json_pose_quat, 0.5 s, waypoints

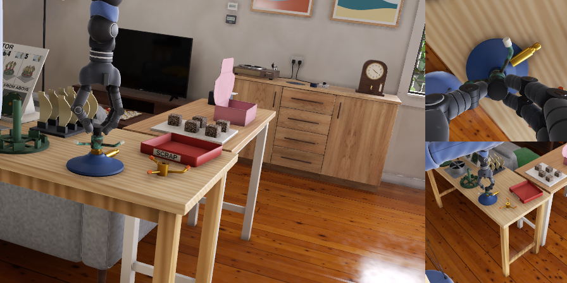R 423 -662 122, 0 0 -100, -15 -99 0, 21, tips 0 -23 176, 15 21 177, -15 21 178. Base. Camera -625 -103 431, 70 -67 -26, -66 -74 12
{"arm": {"position": [0.423, -0.662, 0.122], "rotation": [0.002, -0.997, 0.078, -0.002], "gripper": 0.021, "thumb": [0.000, -0.023, 0.176], "index": [0.015, 0.021, 0.177], "middle": [-0.015, 0.021, 0.178]}, "base": [0.000, 0.000, 0.000]}

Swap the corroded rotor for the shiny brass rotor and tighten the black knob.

{"arm": {"position": [0.422, -0.662, 0.123], "rotation": [0.004, -0.997, -0.073, -0.001], "gripper": 0.034, "thumb": [0.000, -0.030, 0.176], "index": [0.015, 0.027, 0.178], "middle": [-0.015, 0.029, 0.178]}}
